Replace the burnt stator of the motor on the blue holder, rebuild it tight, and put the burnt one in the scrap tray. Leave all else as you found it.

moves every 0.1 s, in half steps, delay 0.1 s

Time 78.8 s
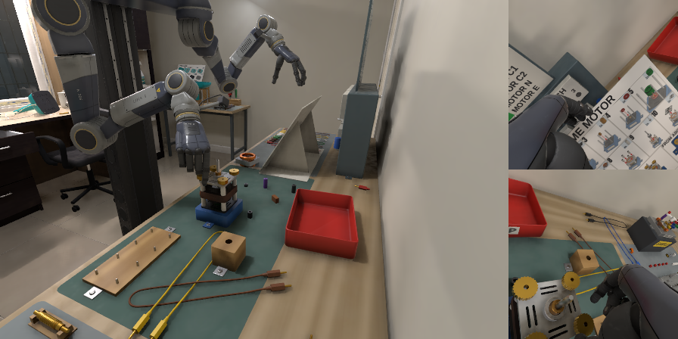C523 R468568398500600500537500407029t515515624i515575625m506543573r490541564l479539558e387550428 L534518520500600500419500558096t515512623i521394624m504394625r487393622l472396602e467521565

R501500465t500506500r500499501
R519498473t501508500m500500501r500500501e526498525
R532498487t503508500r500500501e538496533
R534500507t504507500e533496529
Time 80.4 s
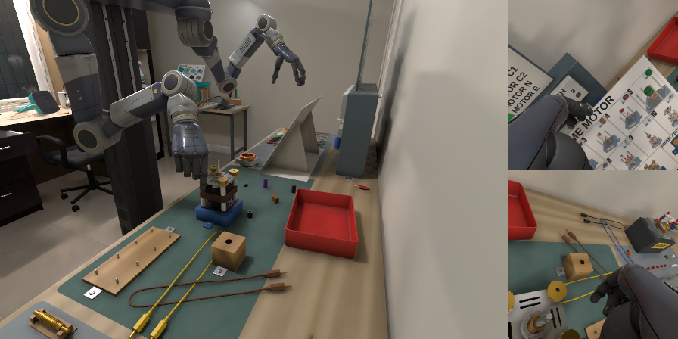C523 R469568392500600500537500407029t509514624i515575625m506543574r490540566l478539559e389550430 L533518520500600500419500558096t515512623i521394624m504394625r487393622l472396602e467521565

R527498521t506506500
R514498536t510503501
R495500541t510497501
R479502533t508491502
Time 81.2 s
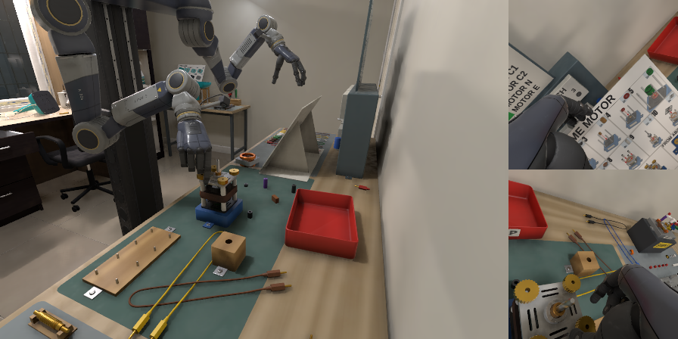C523 R469568398500600500537500407029t523515625i515575625m506543574r490540566l478539559e388550429 L534518521500600500419500558096t515512623i521394624m504394625r487393622l472396602e467521565

R498502461t491501500
R516500471t494506500
R530500485t498511500
R532500504t502512500e536494533
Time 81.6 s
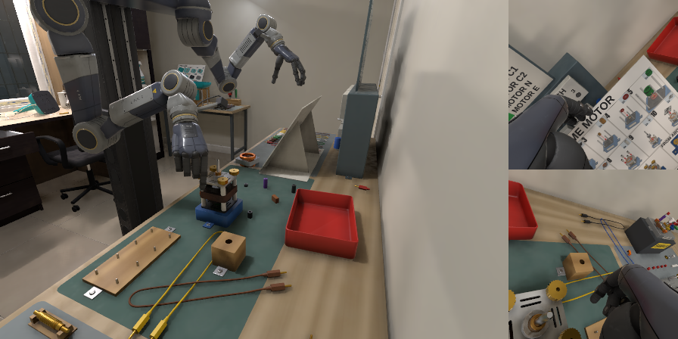C523 R469568392500600500537500407035t508508624i515575625m506543574r490540566l478539559e389550430 L533518520500600500419500558096t515512623i521394624m504394625r487393622l472396602e467521565

R529498522t508512500
R516500535t513508501
R501500542t517501502
R482500536t514493502
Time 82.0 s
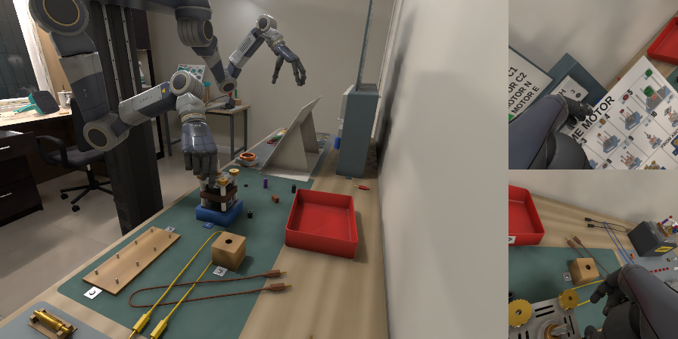C523 R474568395500600500537500407013t510531622i515575625m506543574r490540566l478539559e393549434 L534518520500600500419500558096t515512623i521394624m504394625r487393622l472396602e467521565

R468500521t508486502
R460500500t501484502
R464502480t495486502
R479502466t491491501
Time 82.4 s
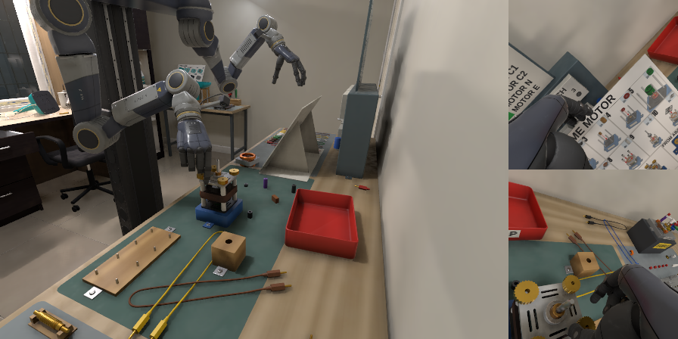C523 R469567398501600500538500407025t527518624i515575625m506543574r490540566l478539559e388550430 L534518521500600500419500558096t515512623i521394624m504394625r487393622l472396602e467521565

R496500461t490499500
R514500469t491507500
R530500480t493514500
R534500500t499519500
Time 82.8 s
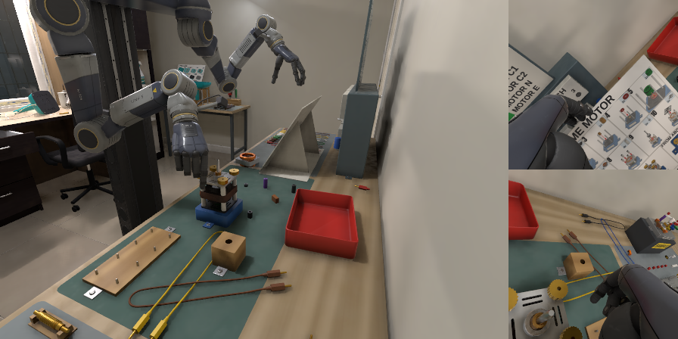C523 R469568393500600500537500407042t510502624i515575625m506543574r490540566l478539559e389550431 L533518520500600500419500558096t515512623i521394624m504394625r487393622l472396602e467521565

R532500517t507522500
R529500533t515518500
R524498543t519510501
R498498546t518499502
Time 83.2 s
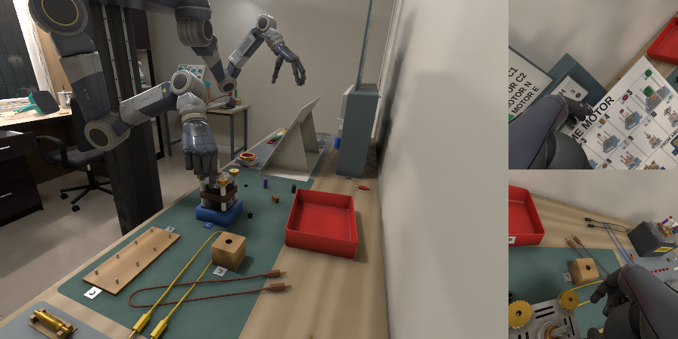C523 R475567395500600500538500407013t509531622i515575625m506543574r490540566l478539559e394549435 L533518520500600500419500558096t515512623i521394624m504394625r487393622l472396602e467521565

R466498535t506494501
R453500521t499492501
R463500505t496493501
R479500500
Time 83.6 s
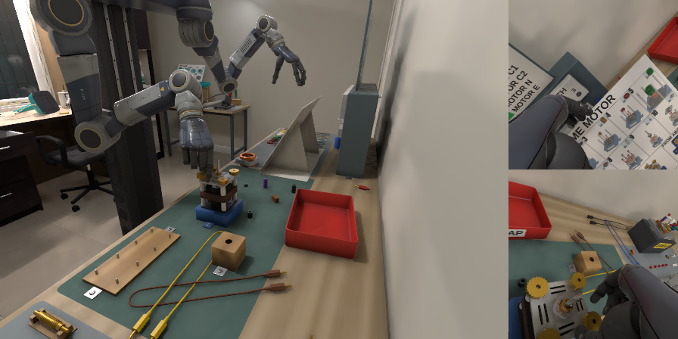C523 R469567402501600500537499407021t518523624i515575625m506543574r490540566l478539559e389550430 L533518521500600500419500558096t515512623i521394624m504394625r487393622l472396602e467521565

Rt498498500
hold
hold
R496500499500530500500t500503500i500499500
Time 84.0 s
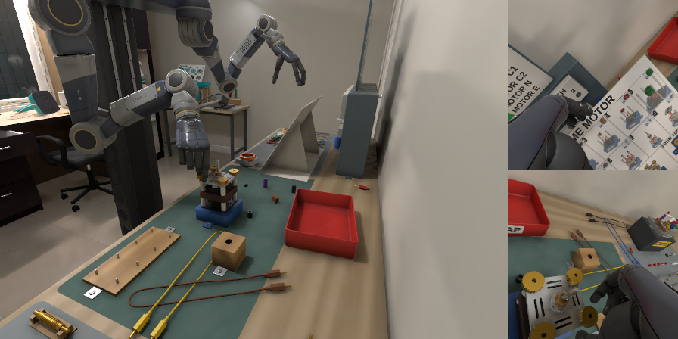C523 R468567402500600500537500407024t515520624i515575625m506543574r490540566l478539559e387550429 L534518520500600500419500558096t515512623i521394624m504394625r487393622l472396602e467521565

R494500498500562500500t500505500i500496500e554490561
R497498501500574500500
R499500502500574500500t499504500i499496500
R498500499500574500500t499503500i499496500
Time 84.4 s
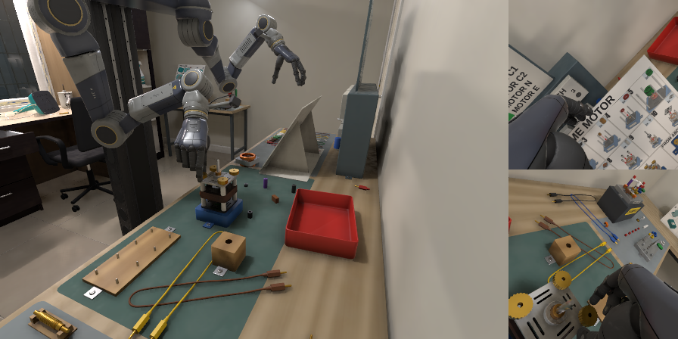C523 R468567402501600500495500400018t516524624i516572625m506543574r490540566l478539559e396548439 L534518520500600500419500558096t515512623i521394624m504394625r487393622l472396602e467521565

R496498499500568500500t500503500i500496500e571462561
R496498499500542500500t500504500i500496500
R497500501499514502500t500504500i500496500e520482528
Rt500504500i500496500
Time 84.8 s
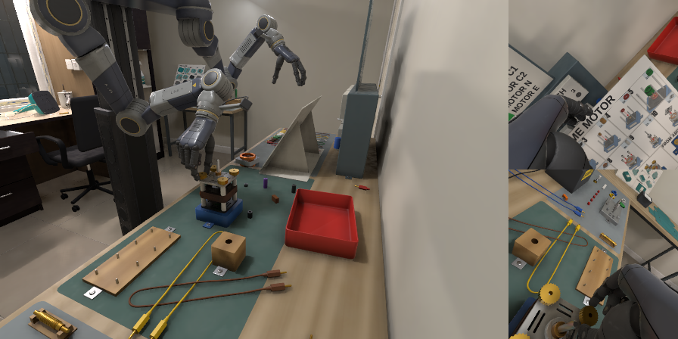C523 R468567402500600500456500410012t515528624i515568625m506543574r490540566l478539559e409542450 L534518520500600500419500558096t515512623i521394624m504394625r487393622l472396602e467521565

Rt500499500i500495500e501494515
Ri500495500
R498500499501494498500t500501500i500499500e497494516
R497500501501458498500t501509498i501494498m500501499r500500499e460512500
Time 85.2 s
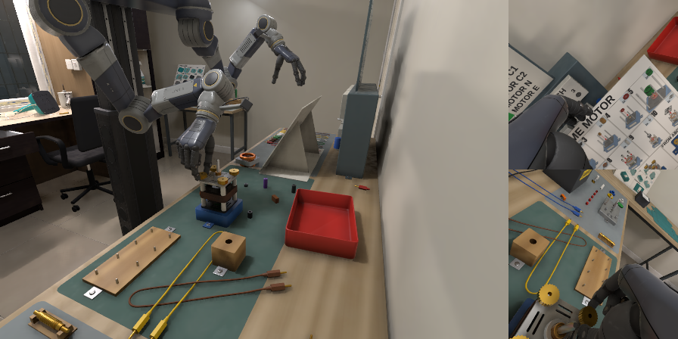C523 R468567402500600500457500410011t515527625i515564626m506543574r490540566l478539559e410540453 L534518520500600500419500558096t515512623i521394624m504394625r487393622l472396602e467521565

R497500501500420500500t501516496i502487496m500500497r500500497l501500497
R496498499500402500500t501519494i503481493
R499496497501398498500m500500497r500500497e402546374
R499498497501398498500m500500497r500500497l501500498
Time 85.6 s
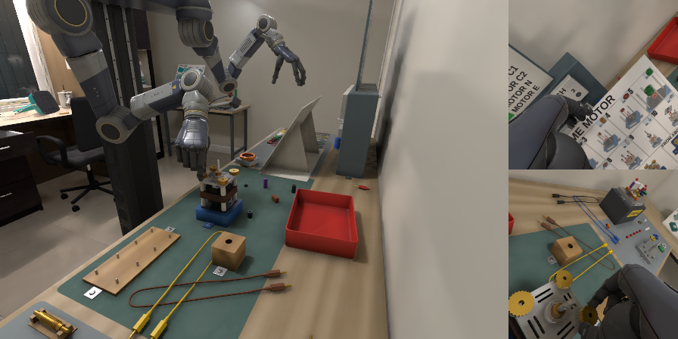C523 R468567402500600500514500401008t516531624i515563625m506543572r490540563l479539557e396547445 L533518520500600500419500558096t515512623i521394624m504394625r487393622l472396602e467521565

R496498499500398500500m500500497l500500498
R497498501500398500500t501519494i503483494m500500497r500500497l500500498
R497498501500398500500m500500497l500500498e436486425
R496498501503400499500m500500497r500501497l500501498
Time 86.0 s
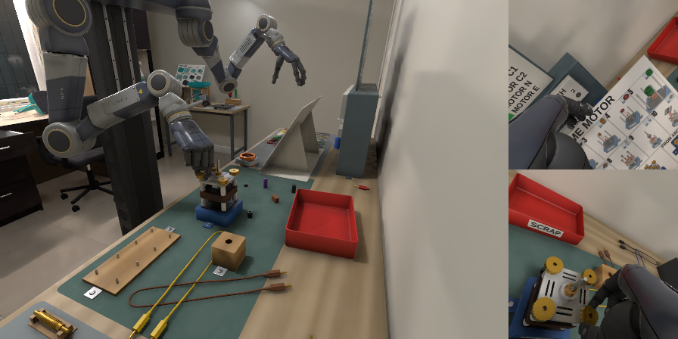C523 R468568402499600499585500447008t515530624i516563625m506544567r490540560l479539554e375549414 L534518520500600500419500558096t515512623i521394624m504394625r487393622l472396602e467521565

R496498499503408499500
R498494499501440498500m500500497r500501498l500501498e497500495
R498492499
Rm500501498r499501499l500501499
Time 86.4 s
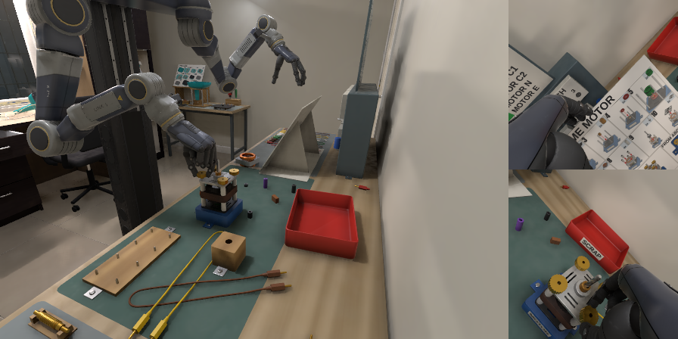C523 R468567402500600499599500489008t515531624i516563625m506544564r491541557l479541552e372548412 L534518520500600500419500558096t515512623i521394624m504394625r487393622l472396602e467521565

hold
hold
R498480499r500501499l500501499e524508535
R494464494e540512559
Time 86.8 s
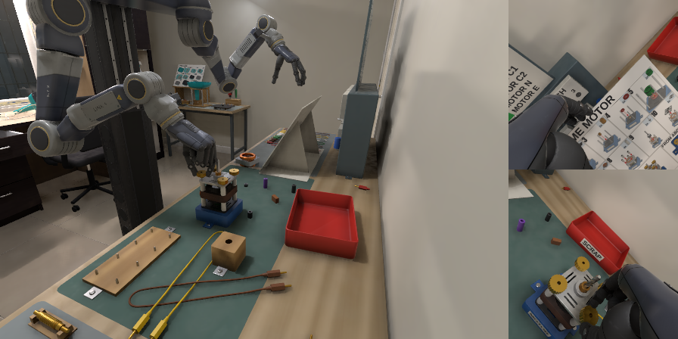C523 R468566402500600500599500489008t515531624i516563625m506545563r490542557l478541551e372548412 L534518520500600500419500558096t515512623i521394624m504394625r487393622l472396602e467521565

R475472467500512500500e506504519
R458494440500526500500
R453516432500532500500
R458534440502534501500
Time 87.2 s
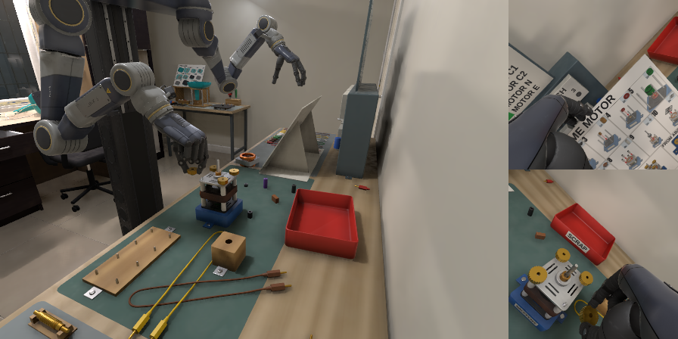C523 R463562394500600500597500477008t515531624i516563625m506545563r490543556l478542551e373549415 L534518521500600500419500558096t515512623i521394624m504394625r487393622l472396602e467521565

R467548453502534501500
R472558464500534500500
R472566464498534499500
R472570464498532499500
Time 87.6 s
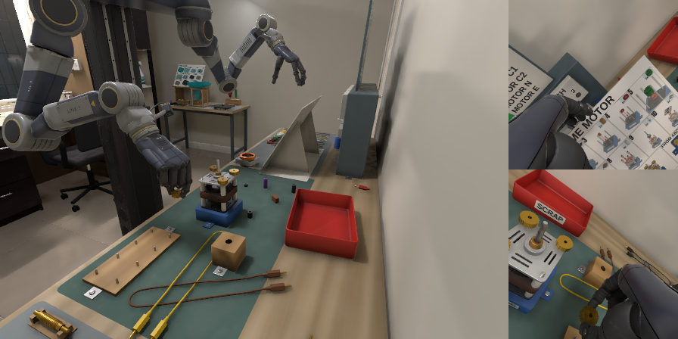C523 R456574383500600501588500453008t515531624i516563625m506545563r490543556l478542551e360544410 L534518520500600500419500558096t515512623i521394624m504394625r487393622l472396602e467521565

R475562467500528500500e476490503
R481546475500522500500t503518494
R490524486500512500500
hold
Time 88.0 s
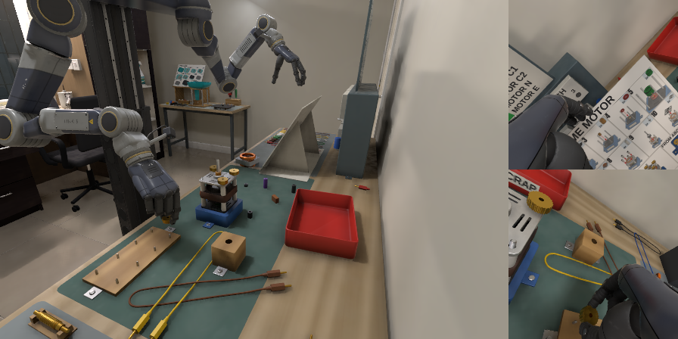C523 R451586377500600500578501437008t515531624i516563625m506545563r490543556l478542551e355542410 L533518520500600500419500558096t515512623i521394624m504394625r487393622l472396602e467521565

R498498499
hold
R497502501
R497518501
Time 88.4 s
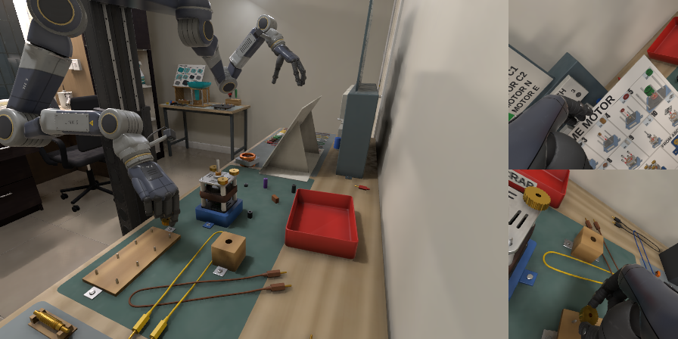C523 R452586377500600500577500437008t516531624i516563625m506545563r490543556l478542551e355542410 L534518520500600500419500558096t515512623i521394624m504394625r487393622l472396602e467521565

R496534499
R496534499
R497526501
R497520501
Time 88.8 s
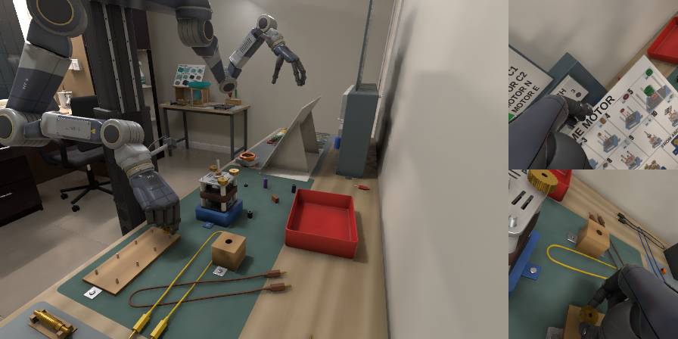C523 R451592377500600500577501436008t516531624i516563625m506545563r490543556l478542551e354542411 L534518520500600500419500558096t515512623i521394624m504394625r487393622l472396602e467521565

R498516499
R498510499
hold
hold
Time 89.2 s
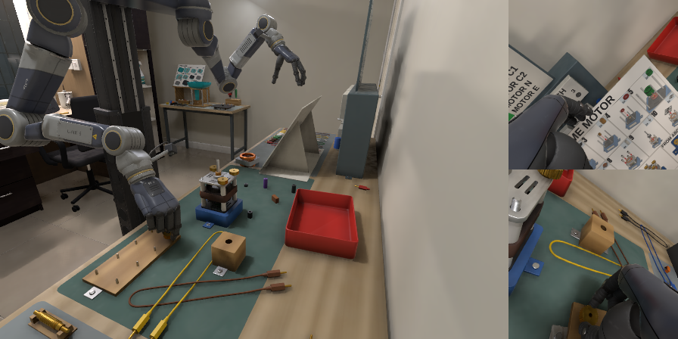C523 R451595377500600500577501437008t516531624i516563625m506545563r490543556l478542551e354542411 L534518520500600500419500558096t515512623i521394624m504394625r487393622l472396602e467521565

hold
Rt501509498i501491498
Rt500501500i500499500
Rt500498500i500501500
R497494501t500497500i500502500
R497466501t500497500i500503500e497498495
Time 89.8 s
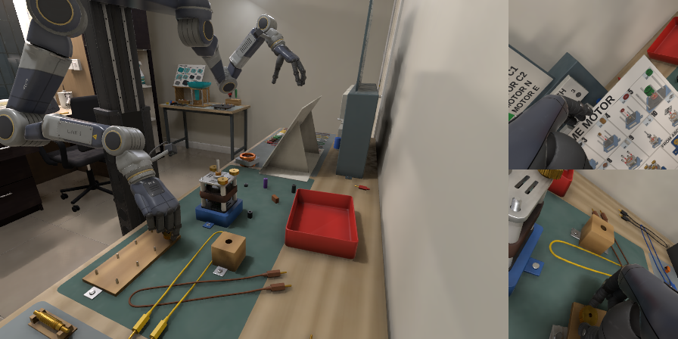C523 R451595377500600500577500437011t515529625i515565626m506545563r490543556l478542551e354542411 L534518520500600500419500558096t515512623i521394624m504394625r487393622l472396602e467521565

R499434502501502498500t500492500i500508500m500500502r500499502l500499501e501500496
R510414509500508500500t500492500m500500506r500497503l501497503e521512507
R519408519500514500500m500498507r500498506l500498504
R531406529500520500500i500502500m500499507r500499504l501499506
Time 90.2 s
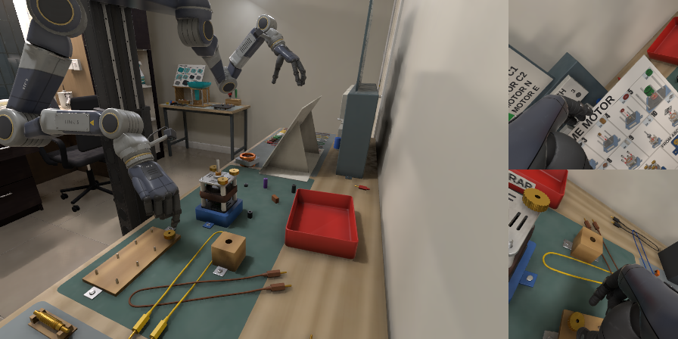C523 R452583378500600500576500435021t515522625i515572626m506544566r490541558l478541552e356543411 L533518520500600500419500558096t515512623i521394624m504394625r487393622l472396602e467521565

R538408533499526502500m500500505r500500503l501499505
R545414542499528502500r500500502
R552424548500530500500m500500502r500500502l500500502
R561440558500528500500r500500502
